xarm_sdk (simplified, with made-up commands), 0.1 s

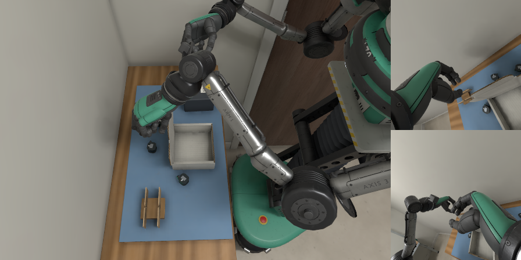R 435 -98 343, -7 99 -9, 100 7 1, 16, tips 15 31 124, 24 62 125, 6 62 125, -10 40 66, -22 39 60. L 546 85 257, -1 17 -99, -100 -9 0, 16, tips 15 -31 125, 24 -62 125, 7 -62 125, -10 -40 66, -22 -39 60. Base. Camera 447 398 799, 0 -50 -87, -100 -1 1
right.set_servo_cartesian([434.9, -98.4, 343.1, 172.5, -85.0, 101.7])
right.set_gripper_position(141)
right.move_thumb(14.8, 31.3, 124.2)
right.move_index(23.6, 62.3, 125.0)
right.move_middle(5.9, 62.1, 125.2)
right.move_ring(-10.1, 40.3, 66.1)
right.move_little(-21.6, 39.0, 59.6)
left.set_servo_cartesian([546.3, 85.4, 257.0, -179.7, 9.8, -84.9])
left.set_gripper_position(141)
left.move_thumb(14.8, -31.4, 124.6)
left.move_index(23.6, -62.4, 125.0)
left.move_middle(6.5, -62.3, 125.5)
left.move_ring(-9.8, -40.0, 66.0)
left.move_little(-21.7, -38.8, 59.8)
base.move(0.0, 0.0, 0.0)

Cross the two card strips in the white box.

right.set_servo_cartesian([435.0, -97.8, 343.1, 172.4, -85.0, 101.8])
right.set_gripper_position(140)
right.move_thumb(14.7, 31.4, 124.3)
right.move_index(23.6, 62.4, 125.0)
right.move_middle(5.9, 62.3, 125.3)
right.move_ring(-10.1, 40.4, 66.2)
right.move_little(-21.4, 39.0, 59.7)
left.set_servo_cartesian([546.3, 86.0, 256.8, -179.7, 9.8, -84.9])
left.move_thumb(15.4, -31.4, 123.9)
left.move_index(23.6, -62.6, 125.0)
left.move_middle(6.5, -62.7, 124.9)
left.move_ring(-9.7, -40.0, 66.6)
left.move_little(-21.5, -38.8, 59.9)
base.move(0.0, 17.0, -0.3)
